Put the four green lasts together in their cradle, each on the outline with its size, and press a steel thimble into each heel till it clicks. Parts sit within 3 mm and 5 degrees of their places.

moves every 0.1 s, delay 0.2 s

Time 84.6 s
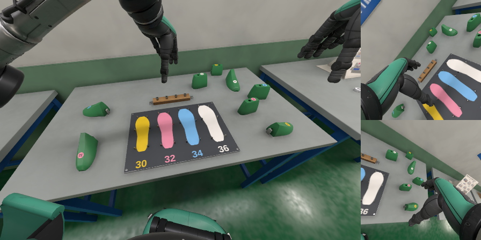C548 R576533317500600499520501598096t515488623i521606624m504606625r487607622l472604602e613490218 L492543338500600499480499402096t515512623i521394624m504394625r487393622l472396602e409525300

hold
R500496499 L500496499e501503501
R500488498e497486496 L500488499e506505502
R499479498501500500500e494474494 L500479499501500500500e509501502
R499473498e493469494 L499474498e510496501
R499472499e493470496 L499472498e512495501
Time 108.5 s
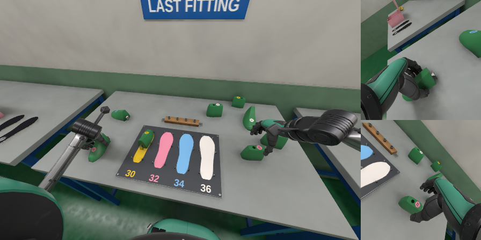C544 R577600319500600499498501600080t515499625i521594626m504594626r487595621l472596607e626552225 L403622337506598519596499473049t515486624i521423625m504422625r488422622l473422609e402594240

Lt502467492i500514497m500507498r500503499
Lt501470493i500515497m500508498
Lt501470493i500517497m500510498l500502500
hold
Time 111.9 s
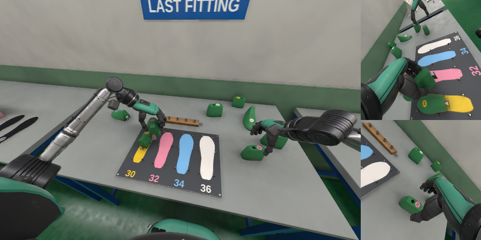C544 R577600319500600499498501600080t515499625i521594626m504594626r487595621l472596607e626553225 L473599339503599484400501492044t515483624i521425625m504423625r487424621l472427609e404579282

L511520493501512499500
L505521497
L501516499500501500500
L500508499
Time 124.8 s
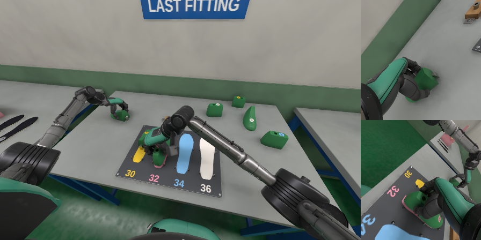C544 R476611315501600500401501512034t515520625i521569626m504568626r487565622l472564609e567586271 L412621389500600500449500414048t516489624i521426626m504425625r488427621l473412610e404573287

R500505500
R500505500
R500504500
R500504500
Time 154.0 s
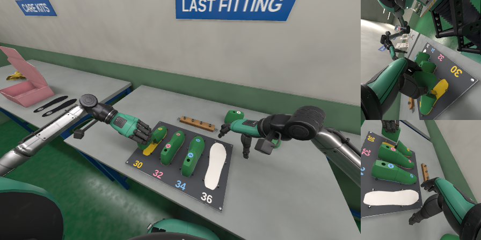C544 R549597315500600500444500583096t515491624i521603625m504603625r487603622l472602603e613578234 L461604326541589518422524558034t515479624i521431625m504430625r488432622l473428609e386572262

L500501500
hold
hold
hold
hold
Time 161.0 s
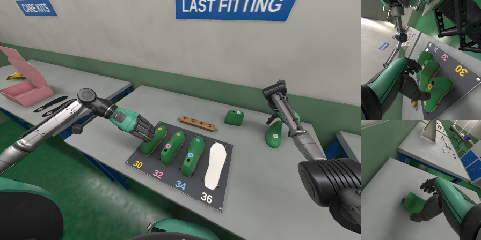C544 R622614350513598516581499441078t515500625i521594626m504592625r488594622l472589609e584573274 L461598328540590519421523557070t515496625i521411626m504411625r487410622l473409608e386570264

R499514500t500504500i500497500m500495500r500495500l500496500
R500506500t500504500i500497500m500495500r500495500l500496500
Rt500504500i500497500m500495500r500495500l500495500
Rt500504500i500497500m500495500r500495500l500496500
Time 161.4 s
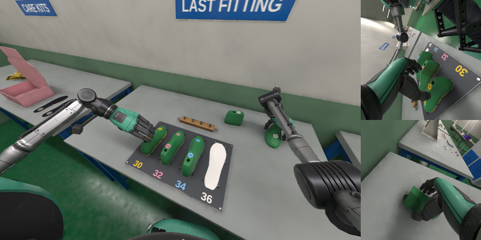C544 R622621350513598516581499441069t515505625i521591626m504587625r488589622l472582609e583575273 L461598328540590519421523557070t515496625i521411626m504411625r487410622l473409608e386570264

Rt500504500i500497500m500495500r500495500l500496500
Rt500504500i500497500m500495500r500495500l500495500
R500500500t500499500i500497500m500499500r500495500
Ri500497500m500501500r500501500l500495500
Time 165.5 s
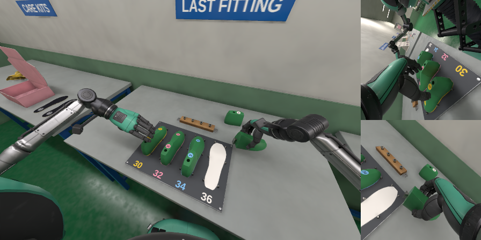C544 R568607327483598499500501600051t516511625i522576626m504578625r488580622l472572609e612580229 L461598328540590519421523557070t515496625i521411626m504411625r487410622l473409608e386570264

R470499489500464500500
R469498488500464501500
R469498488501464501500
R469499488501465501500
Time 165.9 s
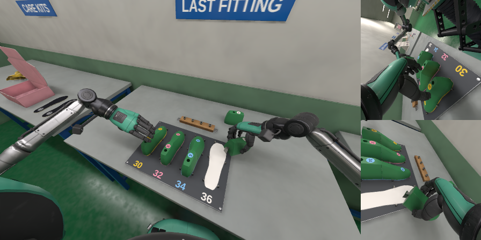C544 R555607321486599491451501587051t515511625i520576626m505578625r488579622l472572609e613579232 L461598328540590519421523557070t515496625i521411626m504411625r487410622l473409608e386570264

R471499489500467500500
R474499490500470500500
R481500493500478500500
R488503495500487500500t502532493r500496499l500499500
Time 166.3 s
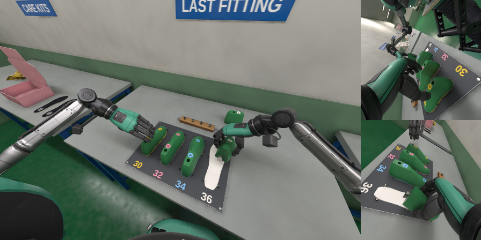C544 R543607316492599486415501553051t515511625i520576626m505578625r488579622l472572609e609580241 L461598328540590519421523557070t515496625i521411626m504411625r487410622l473409608e386570264

R495506497
R499507499500499501500
hold
hold
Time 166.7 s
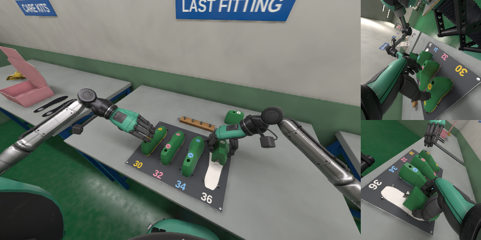C544 R539608314494599485408500538051t516511625i520576626m505578625r488579622l472571609e605581245 L461598328540590519421523557070t515496625i521411626m504411625r487410622l473409608e386570264

R500499500
hold
R500500500
R499503500501499499500
R499507500502498498500
R499510499502498498500
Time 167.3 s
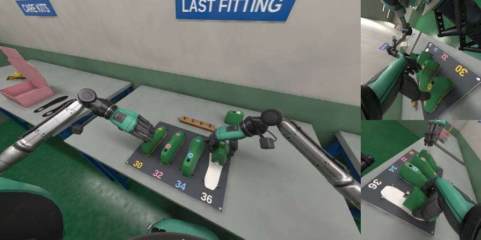C544 R539610314493599484408500539051t516511625i520576626m505578625r488578621l472571609e605582245 L461598328540590519421523557070t515496625i521411626m504411625r487410622l473409608e386570264

R499510500501498498500
R499510500501499499500
R500509500
R500509499
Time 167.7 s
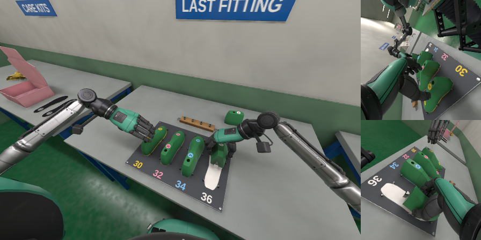C544 R539614314496599486407501536051t516511625i520576626m505578625r488578621l472571609e605583245 L461598328540590519421523557070t515496625i521411626m504411625r487410622l473409608e386570264

R500508500
R500506500
R500504500
R500502500
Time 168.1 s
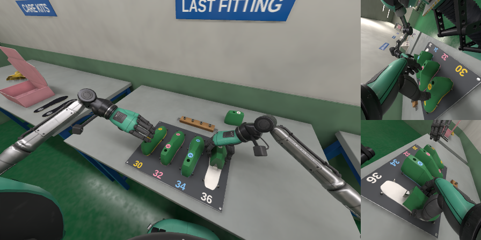C544 R538617314497599487407502536051t516511625i520576626m505578625r488578621l472571609e604584244 L461598328540590519421523557070t515496625i521411626m504411625r487410622l473409608e386570264

hold
hold
Rt500518498i501488498m500495499r500499500
Rt500502500i500499500m500499500r500499500
Rt500499500i500501500m500501500r500501500l500501500
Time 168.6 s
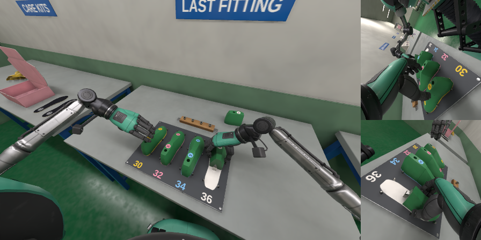C544 R539619314496599487407501536051t516511625i520576626m505578625r488578621l472571609e604584244 L461598328540590519421523557070t515496625i521411626m504411625r487410622l473409608e386570264

Rt500499500i499502500m500502500r500502500l500502500
Rt500499500i500502500m500503500r500503500l500503500
R500499499t500498500i500503500m500503500r500503500l500504500
R500495500t500495500i500509500m500507500r500508500l500512500
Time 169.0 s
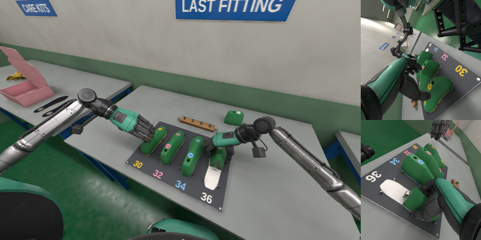C544 R539619314496599487407501536055t516508625i520578626m504579625r488580621l472572609e604584243 L461598328540590519421523557070t515496625i521411626m504411625r487410622l473409608e386570264

R500488501t500492500i500513500m500512500r500512500l500518499
R503477505500503500500t499494500i501511500m500509500r500509500
R507468511501507500500
R516462525501516499500t499500500l500503499
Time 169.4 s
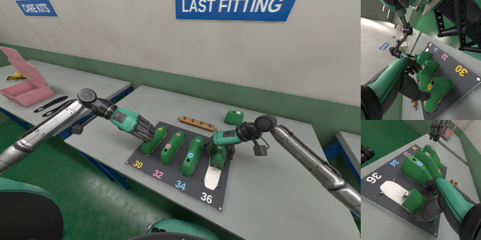C544 R539616315496599487407501536072t516502625i520589626m504589626r488590622l472588609e604583244 L461598328540590519421523557070t515496625i521411626m504411625r487410622l473409608e386570264

R523461538502525499500
R529466548502531498500
R532473553503534498500
R533482556503536497500
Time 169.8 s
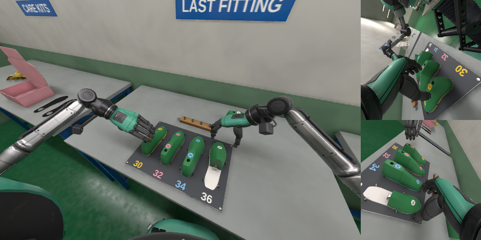C544 R544603324495599489416502555076t515501625i521592626m504591625r488592622l472593608e606579248 L461598328540590519421523557070t515496625i521411626m504411625r487410622l473409608e386570264

R532491556503536497500
R532500555502536497500
R532507555502536496500
R531516554502534496500
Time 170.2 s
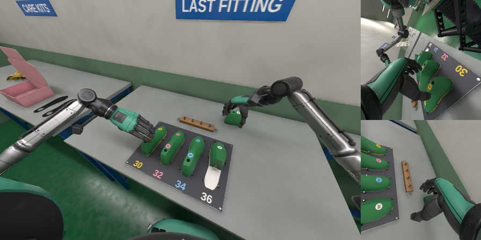C544 R560595350495600495459502591076t515501625i521592626m504591625r488592622l472593608e604575257 L461598328540590519421523557070t515496625i521411626m504411625r487410622l473409608e386570264

R528522550502532496500
R522522537502525496500
R514517524501516497500
R507510512501508498500
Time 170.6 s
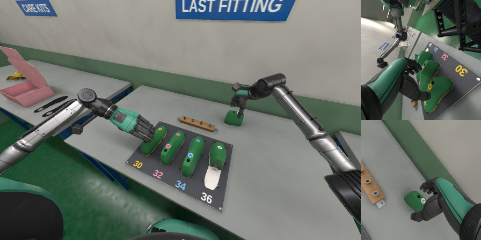C544 R572601371498600498505502600076t515501625i521592626m504592625r488592622l472593608e596572267 L461598328540590519421523557070t515496625i521411626m504411625r487410622l473409608e386570264

hold
hold
hold
hold
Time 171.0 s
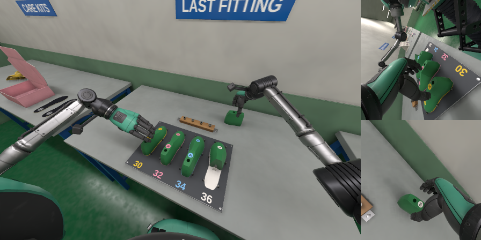C544 R575605375500600499515501599076t515501625i521592626m504591625r488592622l472593608e591572271 L461598328540590519421523557070t515496625i521411626m504411625r487410622l473409608e386570264

hold
R499500500
hold
hold
R500500500
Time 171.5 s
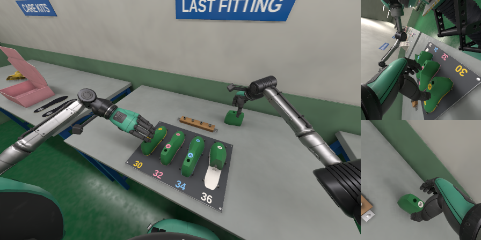C544 R575605375500600499515501599076t515501625i521592626m504591625r488592622l472593608e591572271 L461598328540590519421523557070t515496625i521411626m504411625r487410622l473409608e386570264

hold
Ri500499500m500497500r500497500l500498501
R500502500t500503500i500497500m500495500r500495500l500496501
R500505500l500495501
R500510500i500497500m500495500r499495500l500495501
R501513499t500503500i500497500m500495500r499495500l500494500
R501515499i500497500m500495500r500495500l500494500
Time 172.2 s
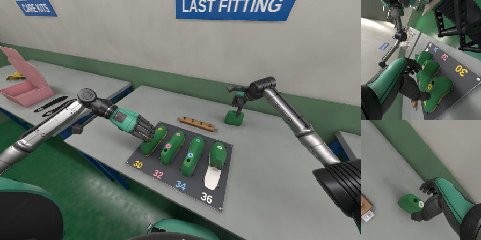C544 R575605376500600499515501599072t515503625i521590626m504588625r488588621l472590609e591572271 L461598328540590519421523557070t515496625i521411626m504411625r487410622l473409608e386570264

R501514500t500503500i500496500m499495500r500495500
R500514500t500503500m499495500r500495500l500495500
R500514500t500503500i500496500m500495500r500495500l500494500
R500512499t500503500i500496500m500495500r500495500
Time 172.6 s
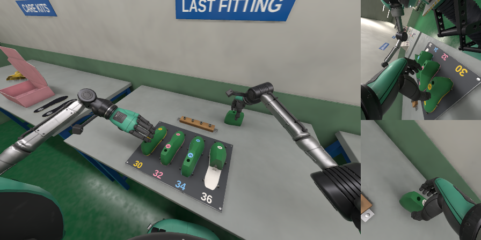C544 R575612375500600499515501599063t515506625i521586626m504581625r487582622l472582609e591574270 L461598328540590519421523557070t515496625i521411626m504411625r487410622l473409608e386570264

R500507500t500503500i500496500m500495500r500495500l500495500
R500503500t500503500i500496500m500495500r500495500l500495500
Rt500504500i500495500m500495500r500495500l500495500
Rt500505500i500495500m500495500r500495500l500495500
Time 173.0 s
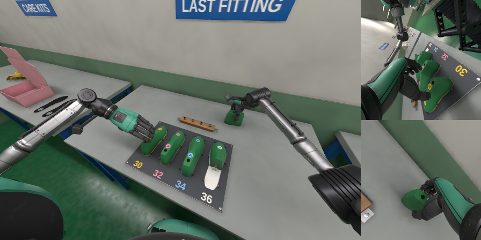C544 R575616375500600499515501599054t515509625i521581626m504575625r487576622l472576609e590575269 L461598328540590519421523557070t515496625i521411626m504411625r487410622l473409608e386570264

Rt500505500i500494500m500499500r500495500l500495500
Rt500506500i500494500r500495500l500495500
Rt500501500i500494500r500495500l500495500
Ri500494500r501500500l500495500
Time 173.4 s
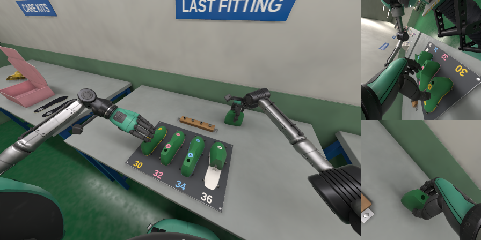C544 R575617375500600499515501599044t515514625i521575626m504571626r487569622l472569609e590575269 L461598328540590519421523557070t515496625i521411626m504411625r487410622l473409608e386570264

Rt500508499i500496499m500498499r500499500l500501500
Rt501521496i500492498m500495498r500498499
Rt502532492i500487496m500492498r500496499
Rt502533491i500484496m500492498r500495499
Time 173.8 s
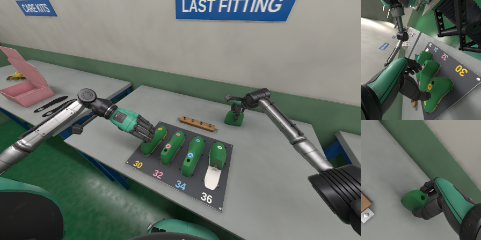C544 R575617375500600499515501599042t515514625i521570626m504571625r488568622l472564609e590575269 L461598328540590519421523557070t515496625i521411626m504411625r487410622l473409608e386570264

Rt502532491i499482495m501490497l500499500
R500499500i499482495
R499495499
R498488498500498500500t501532491r501494498
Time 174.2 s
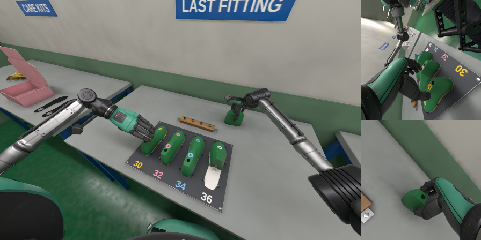C544 R575617375500600499515501599038t516517624i521571626m504570625r487568622l472567609e590576269 L461598328540590519421523557070t515496625i521411626m504411625r487410622l473409608e386570264

R493477494500494500500
R487468488500489500500
R479462480500483500500
R474460474500478500500
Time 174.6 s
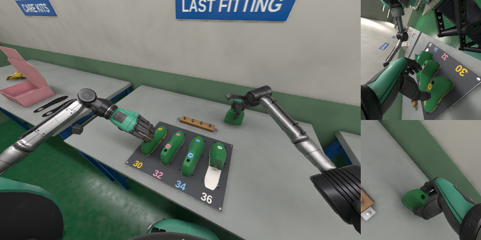C544 R574612374500600499511501599038t516517624i521571626m504570625r487567622l472566609e591575268 L461598328540590519421523557070t515496625i521411626m504411625r487410622l473409608e386570264

R471461467500476500500
R470463463500475500500e516494491
R470470458499475500500
R471477454499475501500
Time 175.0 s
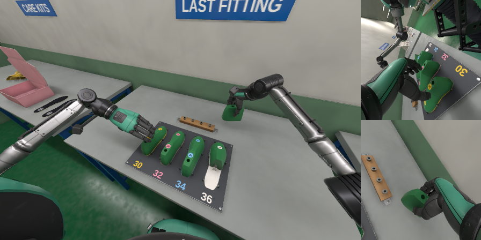C544 R565599366500600500488500599038t516517624i521571626m504569625r488567622l472566609e596574265 L461598328540590519421523557070t515496625i521411626m504411625r487410622l473409608e386570264

R471487449499475501500
R471494445499474500500
R471499440499474500500t499532491r500495499
R471500436499475501500
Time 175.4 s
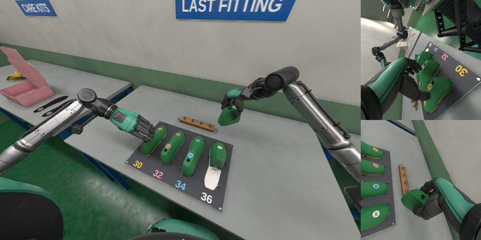C544 R551587346500600500450500587038t516517624i521571626m504569625r488567622l472566609e602573259 L461598328540590519421523557070t515496625i521411626m504411625r487410622l473409608e386570264

R471503432499475501500
R471507429499475500500
R474516432499477500500
R478525439498481500500
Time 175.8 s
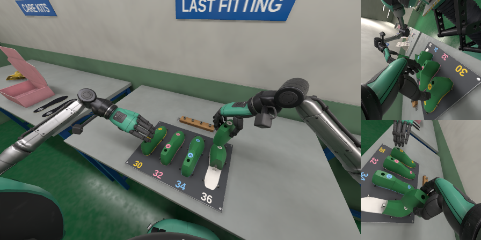C544 R539588320500600500423500564038t515517624i521571626m504570625r487567622l472566609e607576249 L461598328540590519421523557070t515496625i521411626m504411625r487410622l473409608e386570264

R485531457498487501500
R491531475499492501500
R496525489499496500500
R499519497
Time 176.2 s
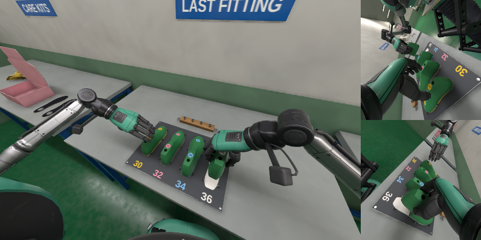C544 R530597297500600500409500541038t515517624i521571626m504570625r487567622l472566609e611579238 L461598328540590519421523557070t515496625i521411626m504411625r487410622l473409608e386570264

R501511501
hold
hold
Ri500484496m500492498r501494498l501498500
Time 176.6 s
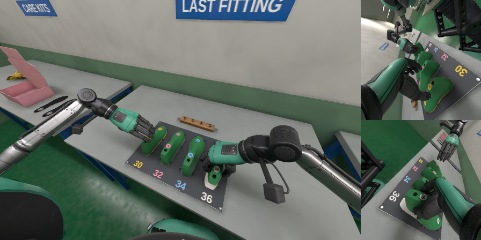C544 R529604293500600500407500537037t516517625i521570625m504569625r487568622l472566609e611580234 L462598328540590519421523557070t515496625i521411626m504411625r487410622l473409608e386570264

R502501502
R503497504495500503500
R504491505489500506500
R504488507481500510500
R505489509474499514500
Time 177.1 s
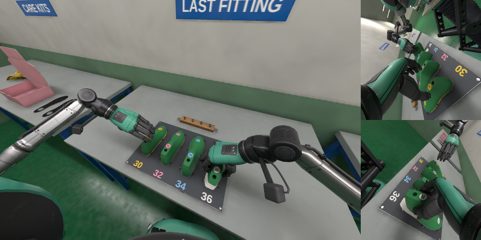C544 R529603293499600498407500537037t516517625i521570626m504569625r488568621l473566609e611580234 L462598328540590519421523557070t515496625i521411626m504411625r487410622l473409608e386570264

R505498509470499516500
R504509508471500516500t498532491r501495499l500499500
R503517505477500512500
R503518504484500507500
